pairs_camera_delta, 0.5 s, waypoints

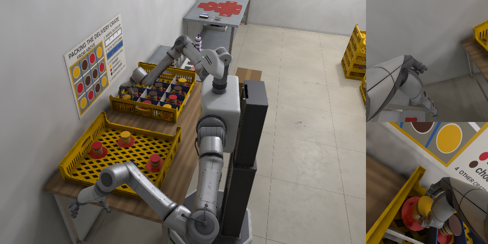R -391 -166 2082, -2 78 63, -94 -24 26, 50, tips 13 15 134, 26 81 135, 7 81 135, -11 47 60. L -349 336 1160, -2 78 63, 100 -2 6, 104, tips 9 10 133, 25 -112 135, 6 -113 135, -11 -113 131. Base. Camera 2032, 2 -78 -63

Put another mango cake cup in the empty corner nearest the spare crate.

R: position x=+0 y=+11 z=+8 rotation rx=+0.1 ry=-0.1 rz=+0.1 grip=-15 thumb thumb_x=+1 thumb_y=+12 thumb_z=-1 index index_x=-1 index_y=-6 index_z=-1 middle middle_x=+0 middle_y=-6 middle_z=-1 ring ring_x=+0 ring_y=-1 ring_z=+0 | L: position x=+0 y=+0 z=+0 | base forward=+0 left=+0 turn_left=+0.0
